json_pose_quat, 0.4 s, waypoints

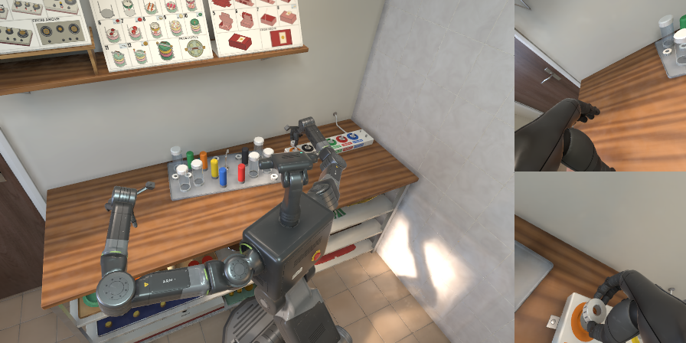R 523 -678 941, 0 0 -100, 83 -55 0, 32, tips 15 23 124, 24 71 125, 7 70 125, -10 42 56, -22 42 51. L 512 345 1106, 0 -1 -100, -100 0 0, 96, tips 15 12 123, 21 -106 124, 4 -106 125, -13 -107 122, -28 -104 102. Base. Camera -360 557 2064, 51 -53 -68, -70 -72 4
{"right": {"position": [0.523, -0.678, 0.941], "rotation": [0.002, 0.881, 0.474, -0.002], "gripper": 0.032, "thumb": [0.015, 0.023, 0.124], "index": [0.024, 0.071, 0.125], "middle": [0.007, 0.070, 0.125], "ring": [-0.010, 0.042, 0.056], "little": [-0.022, 0.042, 0.051]}, "left": {"position": [0.512, 0.345, 1.106], "rotation": [0.004, 0.708, -0.707, 0.000], "gripper": 0.096, "thumb": [0.015, 0.012, 0.123], "index": [0.021, -0.106, 0.124], "middle": [0.004, -0.106, 0.125], "ring": [-0.013, -0.107, 0.122], "little": [-0.028, -0.104, 0.102]}, "base": [0.000, 0.000, 0.000]}

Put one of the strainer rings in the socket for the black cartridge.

{"right": {"position": [0.521, -0.685, 0.938], "rotation": [-0.002, 0.881, 0.474, 0.001], "gripper": 0.017, "thumb": [0.016, 0.041, 0.120], "index": [0.023, 0.062, 0.123], "middle": [0.006, 0.061, 0.122], "ring": [-0.011, 0.042, 0.056], "little": [-0.021, 0.041, 0.051]}, "left": {"position": [0.509, 0.337, 1.110], "rotation": [-0.001, 0.707, -0.707, -0.002]}, "base": [-0.027, -0.083, -0.003]}
